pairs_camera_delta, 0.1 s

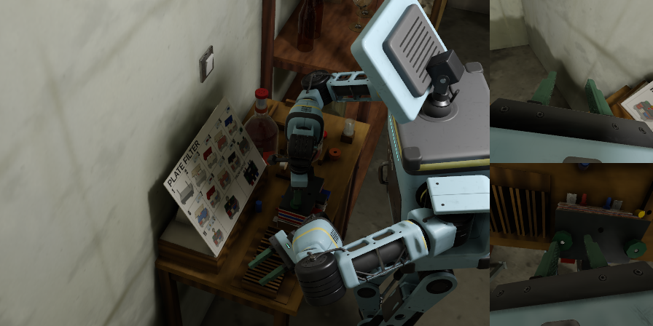R 163 100 1880, 0 71 70, 3 -70 71, 43. L 37 298 1619, -82 58 -4, -47 -62 63, 50. Base. Camera 1544, 0 -71 -71

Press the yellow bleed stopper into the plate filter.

R: position x=+3 y=-33 z=+14 rotation rx=-0.2 ry=-6.0 rz=-5.3 grip=-9 | L: position x=+0 y=-1 z=+0 rotation rx=+0.0 ry=-0.1 rz=+0.1 | base forward=+0 left=+0 turn_left=+0.0
